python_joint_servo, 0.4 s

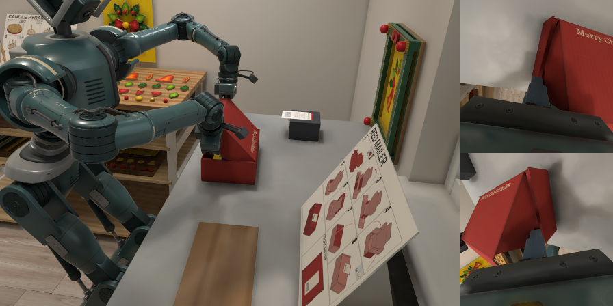R joints 90 39 -94 100 -70 57 -127, 461 -35 896, -1 57 -82, 3 -82 -57, 0. L joints 109 56 -113 107 104 -73 50, 445 235 889, 2 -16 -99, 5 -99 16, 0. Torso joints 312. Base. Camera 667 -1046 1408, -14 88 -45, 99 17 2
right.servo_j([1.577, 0.677, -1.643, 1.751, -1.229, 0.987, -2.224])
right.gripper.move(0.000)
left.servo_j([1.903, 0.981, -1.967, 1.873, 1.809, -1.278, 0.872])
left.gripper.move(0.000)
torso.move(0.312)
base.move(0.000, 0.000, 0.000)

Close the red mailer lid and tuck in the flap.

right.servo_j([1.849, 0.632, -1.724, 1.850, -1.315, 1.123, -1.620])
right.gripper.move(0.040)
left.servo_j([1.913, 0.957, -1.999, 1.897, 1.754, -1.315, 0.924])
torso.move(0.311)
